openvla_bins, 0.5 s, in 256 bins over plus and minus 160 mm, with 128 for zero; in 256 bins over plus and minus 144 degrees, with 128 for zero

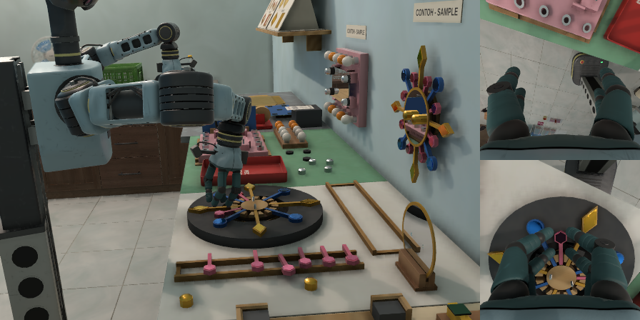R -50 94 1138, -17 97 19, -43 -24 87, 17, tips 19 -17 131, 19 16 131, -19 16 131, -19 -16 131. L -232 -219 1657, 4 96 29, 34 26 -91, 112, tips 19 66 131, 19 -66 131, -19 -66 131, -19 66 131. Base. Camera 488, -4 -96 -29

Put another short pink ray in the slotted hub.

122 138 84 128 142 136 39 128 128 128 128 128 128 128 128 128 128 128 128 128 128 128 128 128 128 255 128 128 128 128 128 128 128 128 128 128 128 128 128 128 128
